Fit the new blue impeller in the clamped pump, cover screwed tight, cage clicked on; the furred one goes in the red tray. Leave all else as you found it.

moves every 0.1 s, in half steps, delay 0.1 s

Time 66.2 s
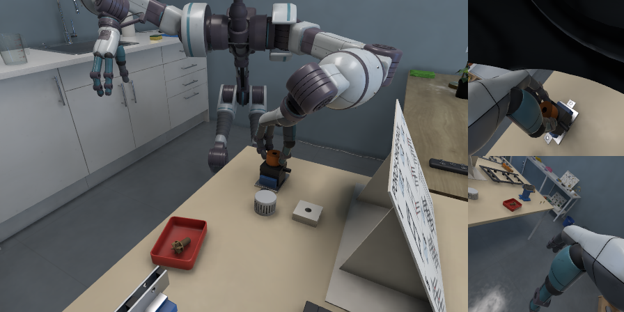C530 R403569482500600500489500401119t521486652i530630654m506630655e345490605 L526604427499600500556500417034t527470653i533414654m508417654e613554483

Lt492475493i499516496m501511496
Lt496490498i500507499m500504499
L501498502t500501500i499500500m499500500
Li500499500m500499500
hold
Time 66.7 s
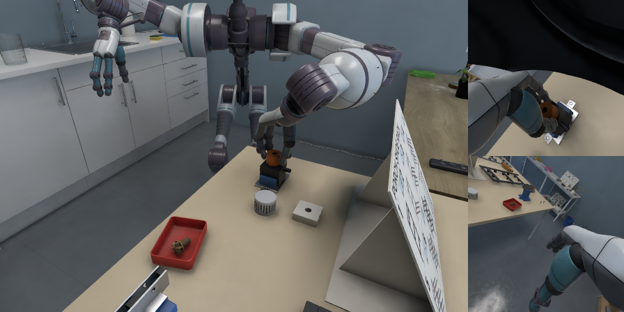C530 R403569482500600500489500401119t521486652i530630654m506630655e345490605 L526604427499600500555500417037t528472653i533412655m507416655e613554483

Lt499500500i500499500m501499500
L500498500t499501500i500498500m500498500
L500486500t498505500i500494500m500492500
L500470500500500500500t496510500i500491500m500487499e498482496
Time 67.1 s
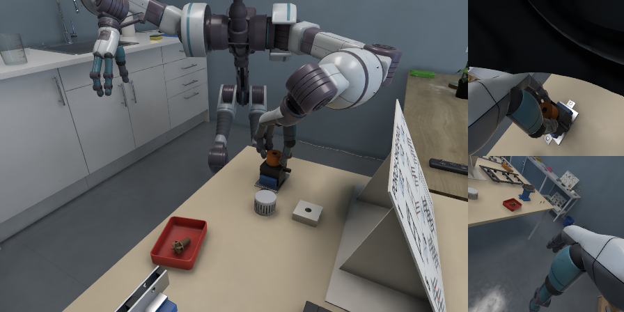C530 R403569482500600500489500401119t521486652i530630654m506630655e345490605 L526603427499600500555500416042t527474653i533410655m508413655e613553482

L500456496500480500500t495511500i500489500m501486499e516474506
L500450489500456500500t496508500i501492500m501491500e530474513
L499462472500438500500i501496500
L497482453501430502500
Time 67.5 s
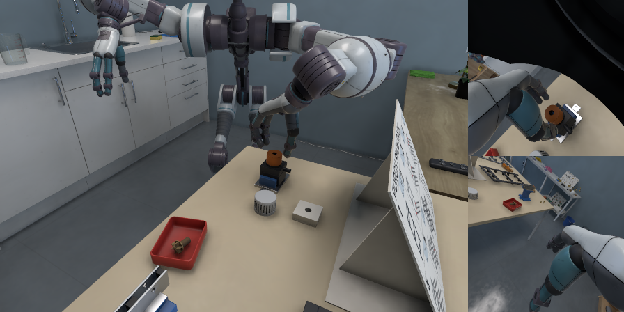C530 R403569483501600500489500401119t521486652i530630654m506630655e345490605 L526594424500600500575500433065t522484653i534399655m509399654e617549484

L494502441501428502500e523500512
L493512435499428503500e523498512
L493516435498428501500e521498513
L496516436498428501500e522500515
